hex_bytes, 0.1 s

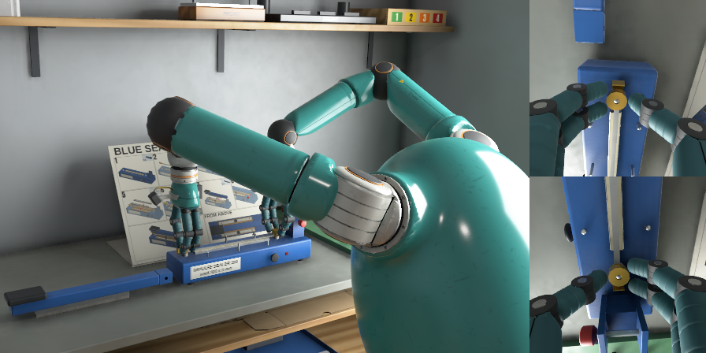R 42 496 1463, -3 100 4, -53 -5 85, 20, tips 0 -19 145, 12 18 146, -12 18 146. L -169 495 1335, 0 100 -1, -53 0 85, 20, tips 0 19 146, 12 -18 146, -12 -18 146. Base. Camera 578, 1 24 97, 100 -2 0

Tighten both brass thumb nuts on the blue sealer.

8067FF7D0820805801D738008008008008008008008008007FA8017B8800800800D67800800800800800800800800800800800800
